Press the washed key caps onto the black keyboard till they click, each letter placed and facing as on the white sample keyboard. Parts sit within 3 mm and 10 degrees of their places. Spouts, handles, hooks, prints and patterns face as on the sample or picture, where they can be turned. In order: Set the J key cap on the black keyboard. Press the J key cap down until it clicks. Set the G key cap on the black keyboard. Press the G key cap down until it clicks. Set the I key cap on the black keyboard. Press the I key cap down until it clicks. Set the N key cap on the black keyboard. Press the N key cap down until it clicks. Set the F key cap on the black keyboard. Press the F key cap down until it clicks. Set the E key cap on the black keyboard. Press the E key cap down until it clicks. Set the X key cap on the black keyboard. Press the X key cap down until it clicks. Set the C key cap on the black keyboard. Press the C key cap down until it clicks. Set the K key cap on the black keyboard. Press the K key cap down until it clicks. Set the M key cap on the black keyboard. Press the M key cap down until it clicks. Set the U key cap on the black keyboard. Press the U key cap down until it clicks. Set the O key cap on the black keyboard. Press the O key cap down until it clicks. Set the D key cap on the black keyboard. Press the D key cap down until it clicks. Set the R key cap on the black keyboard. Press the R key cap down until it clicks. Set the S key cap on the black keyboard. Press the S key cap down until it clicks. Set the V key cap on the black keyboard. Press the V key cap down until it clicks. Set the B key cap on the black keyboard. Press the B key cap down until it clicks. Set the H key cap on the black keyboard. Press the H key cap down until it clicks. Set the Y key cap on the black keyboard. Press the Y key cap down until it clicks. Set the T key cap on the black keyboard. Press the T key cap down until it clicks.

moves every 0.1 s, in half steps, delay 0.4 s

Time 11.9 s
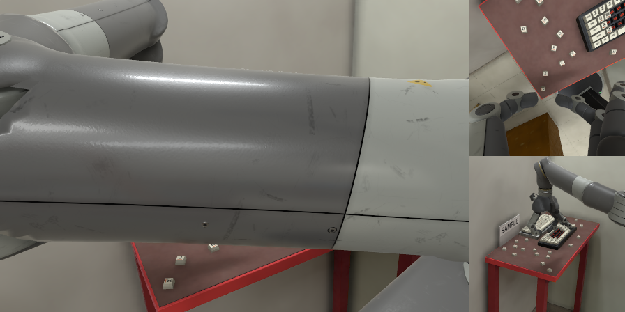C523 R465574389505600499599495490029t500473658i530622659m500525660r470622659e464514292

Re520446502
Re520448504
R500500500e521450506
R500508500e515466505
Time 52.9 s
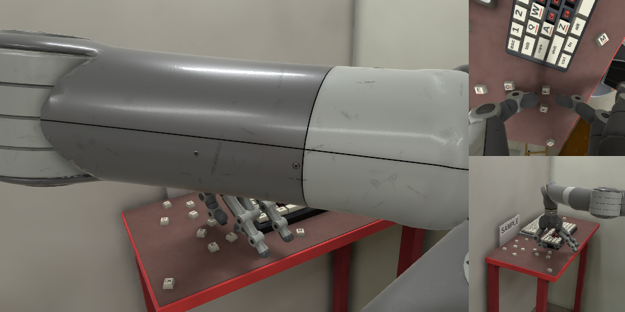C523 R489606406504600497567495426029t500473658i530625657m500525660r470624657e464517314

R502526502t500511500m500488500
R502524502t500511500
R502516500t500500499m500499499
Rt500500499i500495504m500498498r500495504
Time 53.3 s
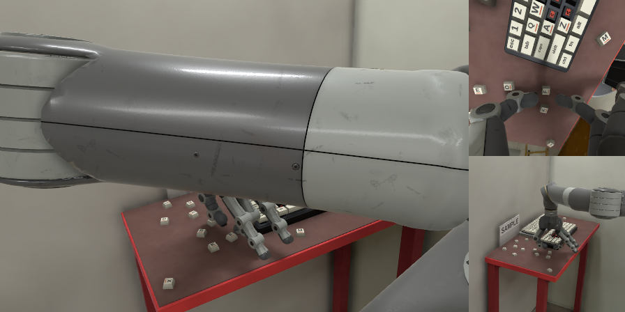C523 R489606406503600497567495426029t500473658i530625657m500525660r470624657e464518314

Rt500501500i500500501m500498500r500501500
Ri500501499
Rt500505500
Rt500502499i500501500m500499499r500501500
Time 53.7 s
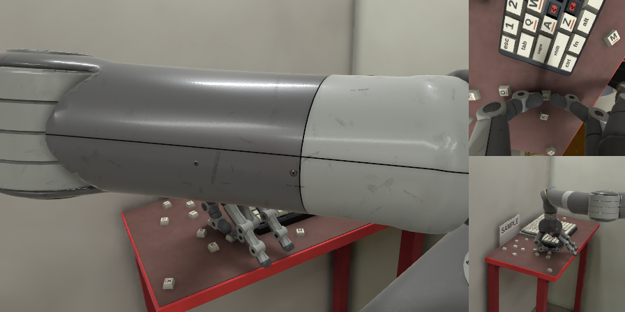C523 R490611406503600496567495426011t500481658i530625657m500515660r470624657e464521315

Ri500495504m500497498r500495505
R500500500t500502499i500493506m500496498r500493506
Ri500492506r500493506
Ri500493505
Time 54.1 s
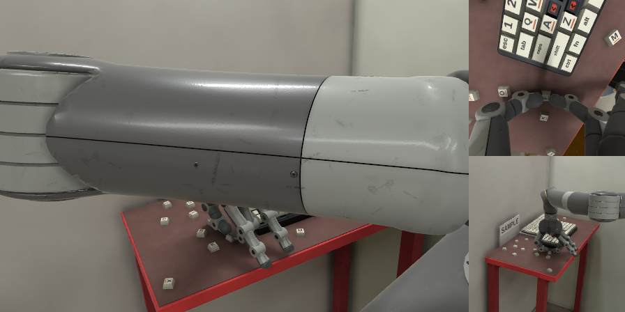C523 R490611406503600497567495426009t500482658i530624657m500514660r470624657e464521315

R500498500i500493505r500496503
R500496500
R500492500
R500486500i500498501r500497502
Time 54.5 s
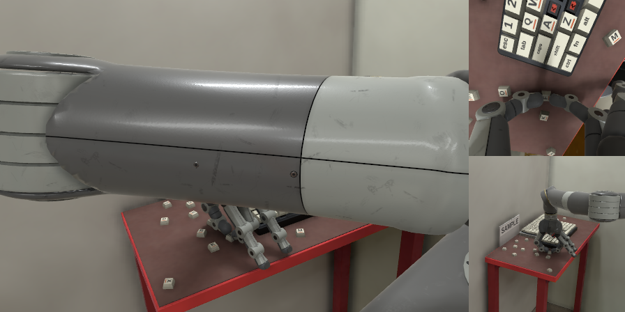C523 R490611406503600497567495426009t500482658i530618662m500514660r470618662e464521315

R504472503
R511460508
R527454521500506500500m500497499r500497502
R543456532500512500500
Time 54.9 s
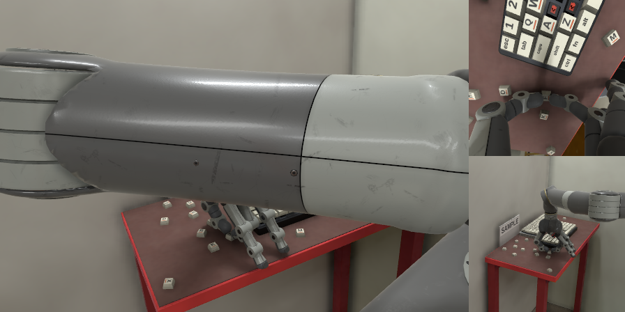C523 R490610406503600497567495426009t500482658i530612667m500514660r470615665e464520315

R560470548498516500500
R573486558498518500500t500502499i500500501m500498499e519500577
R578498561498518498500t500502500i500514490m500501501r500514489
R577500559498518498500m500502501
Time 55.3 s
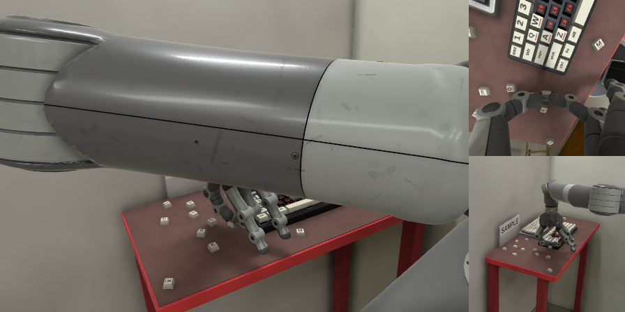C523 R492603408503600497565496425008t500482658i530610667m500513660r470612667e465514317

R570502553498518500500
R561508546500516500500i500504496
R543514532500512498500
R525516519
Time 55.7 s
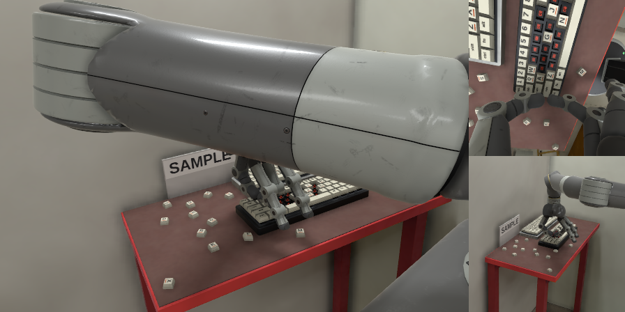C523 R507598420503600495555494417003t500484657i530614666m500511659r470613666e469513332

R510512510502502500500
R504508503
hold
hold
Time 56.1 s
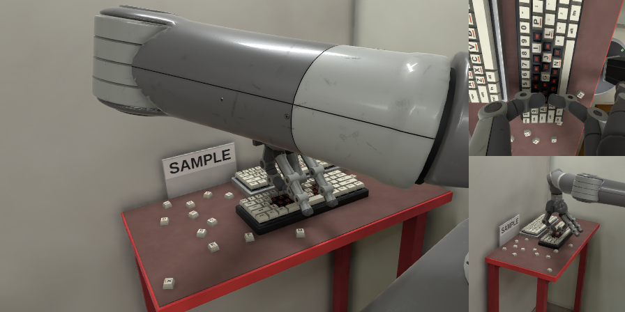C523 R521600430503600493545492411004t500485657i530624657m500513660r470624657e475515347

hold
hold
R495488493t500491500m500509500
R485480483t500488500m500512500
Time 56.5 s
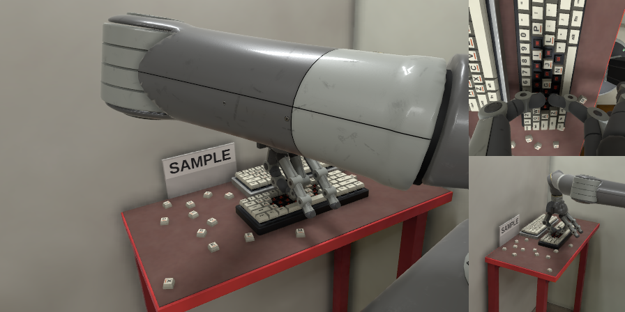C523 R522602431503600494544493410004t500485657i530625657m500513660r470624657e476516348

R465482459500502500500t500489501e476494451
R444488437502502500500e464500420
R430496424502502500500t500497500
R429500422502502500500
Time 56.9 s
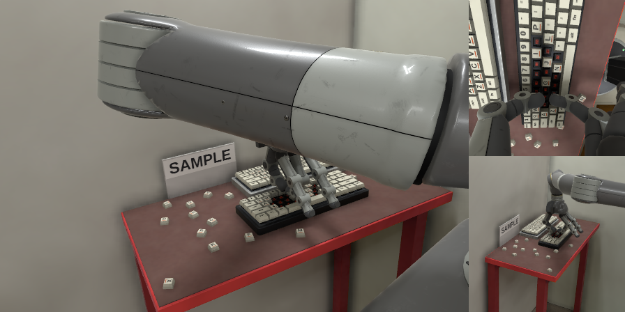C523 R521600430503600494544493410012t500482657i530625657m500517660r470624657e476515347

R438512430500502500500
R450524440500502502500
R468534462
R485536483
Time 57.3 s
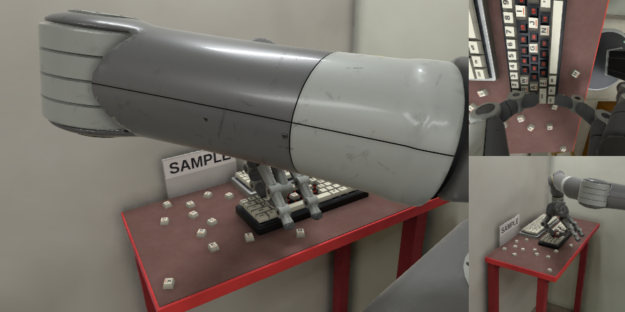C523 R508598416502600496543495410028t500474658i530625657m500525660r470624657e469514332

R495524495
R498510500
hold
R502500500
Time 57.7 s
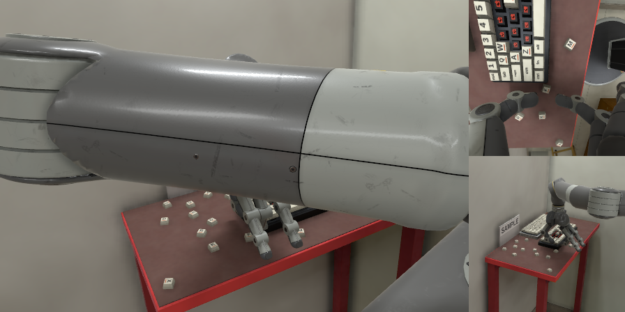C523 R499604405502600497542496409028t500473657i530625657m500525660r470624657e465518316

hold
hold
R500514500t500505500m500496500e498518500
R502528500t500512500m500488500
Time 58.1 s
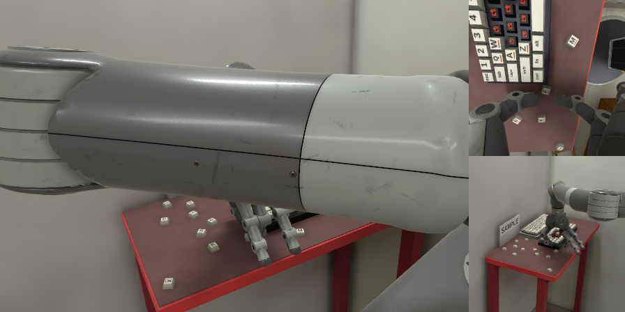C523 R498606404502600496542496409028t500473657i530625657m500525660r470624657e464520316

R502526502t500502500i500498502m500498499r500498501
R502514502t500501500i500500501m500498500r500501500
R500506500t500501500m500495500
Rm500496500
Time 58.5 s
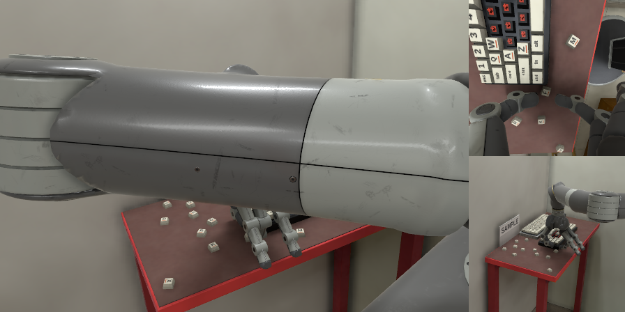C523 R499609404502600496542496409024t500475658i530625657m500523660r470624657e464521316

Rt500504500m500495500
Rt500505500
Ri500502498
Rt500500499i500501499m500498499r500498502
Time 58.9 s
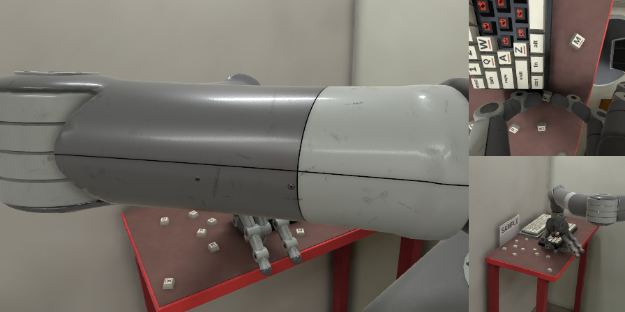C523 R499611405502600496542496409014t500479658i530624658m500516660r470624657e464524316

Ri500498501m500497498r500495505
Rt500501499i500497503m500495498r500493506
Rt500502499i500497502m500496499r500493506
Ri500499501
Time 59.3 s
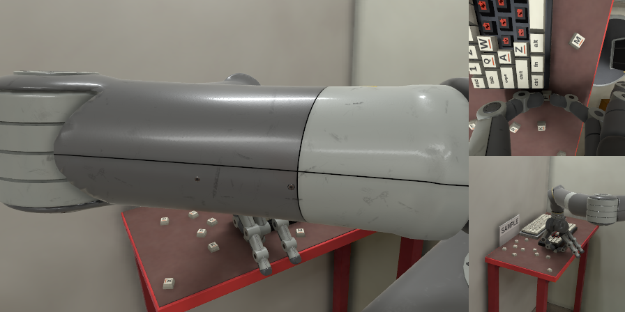C523 R499611405502600496542496409009t500482658i530623659m500515660r470625657e464524316

Ri500499501r500495503
R500498500i500496503r500497502
Ri500499501r500497502
R500494500r500497502
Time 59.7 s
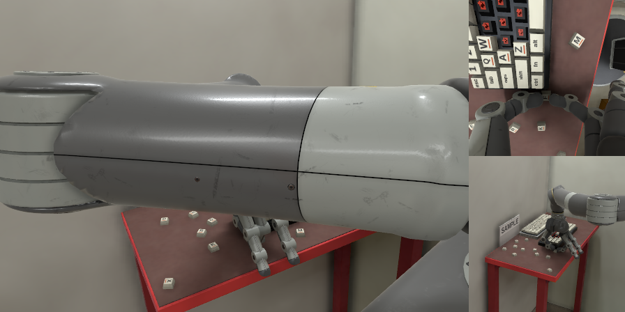C523 R499611405502600496542496409009t500481658i530618663m500514660r470618663e464524316

R500488500i500500499
R502476502
R507464505
R515456517i500496503r500499501
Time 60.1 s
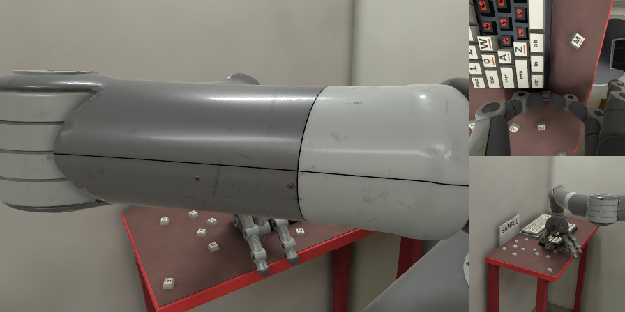C523 R499611405502600496542496409009t500481658i530616664m500514660r470614666e464524316

R527454529
R542466546498498498500
R554480561
R559492568498498500500e525496584
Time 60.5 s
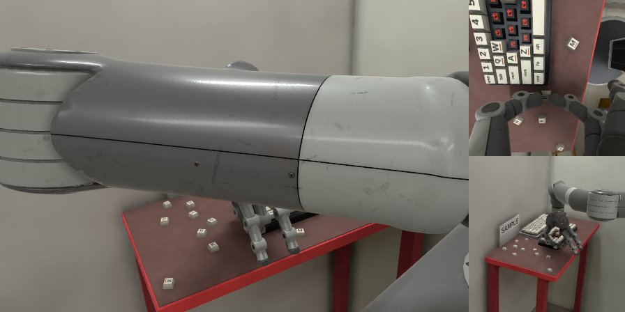C523 R500605405502600496542496409009t500481658i530615664m500514660r470611667e464520316

R559498568498498500500
R552504560
R544508551500498500500
R530514534
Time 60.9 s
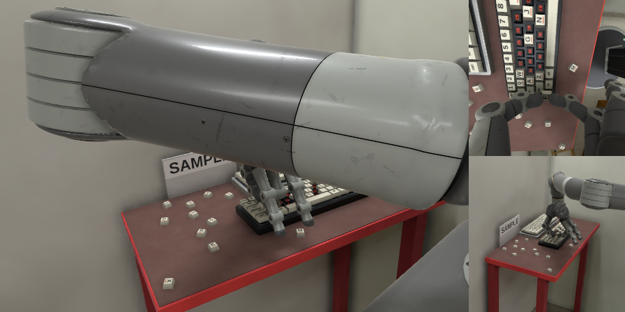C523 R509598417502600495542495410009t500481658i530611668m500514660r470611668e468514328

R519516520
R507512507
R502506502500500498500
hold
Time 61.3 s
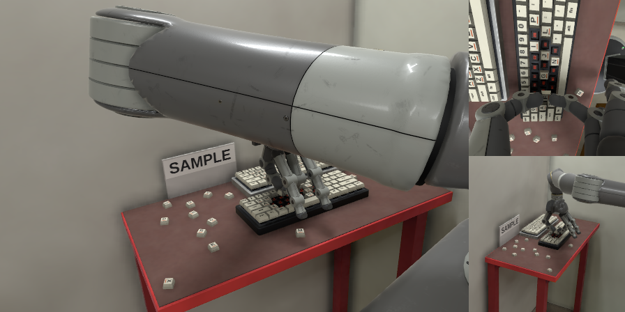C523 R520600429503600494544493410009t500481658i530611668m500514660r470611668e474514345

hold
hold
R502506498
R502510498
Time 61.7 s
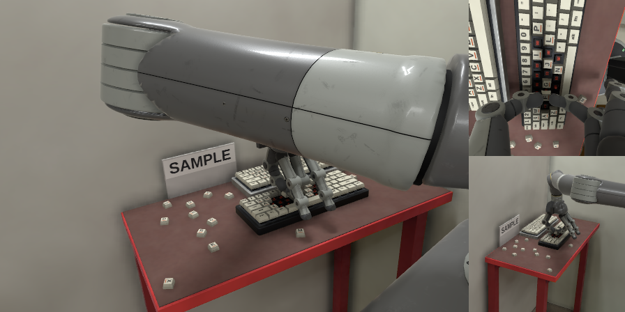C523 R522602431503600494544493410009t500481658i530611668m500514660r470611668e476516348

R502510498
R502506498
R500504500
hold
R500500500
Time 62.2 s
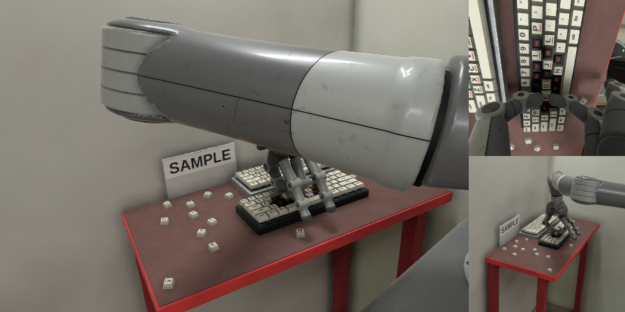C523 R522603431503600494544493410009t500481658i530611668m500514660r470611668e476517348

hold
Rt500501499m500497498
Rt500501500m500499500
R500502500t500499500m500501500
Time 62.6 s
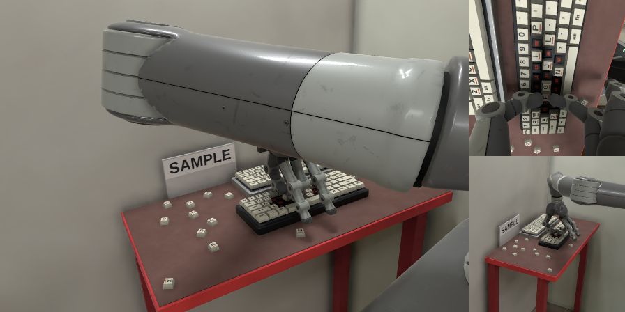C523 R522604431503600494544493410009t500481658i530611668m500514660r470611668e476518348

Rt500498500m500503500
Rt500495500i500502499m500506500r500502499
Rt500491500i500508495m500511500r500508494
R500498500i500510492m500509500r500510492
R500494498496500499500t500493500i500508493r500510492
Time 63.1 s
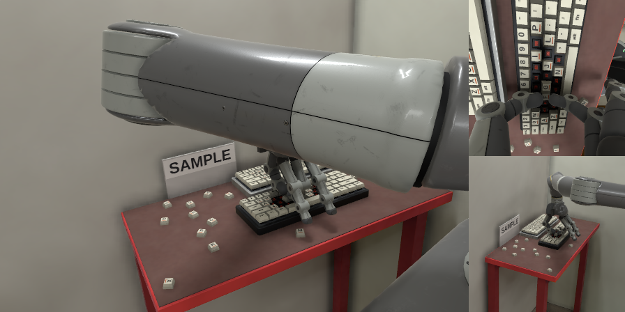C523 R522604431503600494544493410010t500481658i530611668m500514660r470611668e476518348

R500490498491500496500r500507494
R500490500491500494500t500499500i500503497
R500494500492502497500t500501500r500502498
hold
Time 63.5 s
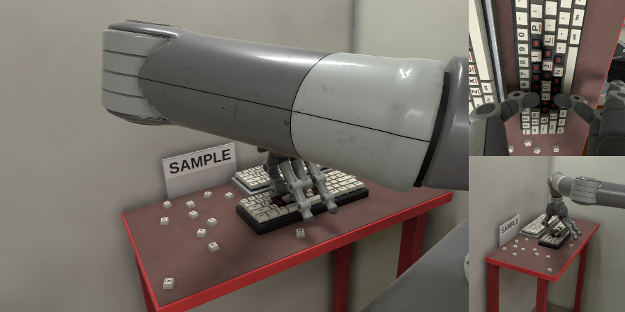C523 R522604430504600493544493410027t500474658i530617663m500524660r470618662e476518348

R502498500498500500500i500505496r500501499
Ri500506495
hold
R501500496i500505496
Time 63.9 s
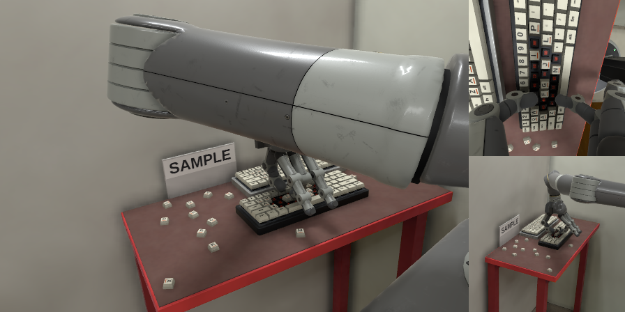C523 R522602430506599487543486411030t500472658i530615665m500525660r470624658e477516350

R507500485i500505496
R511500474i500505496
R511502476i500505496
R507504485
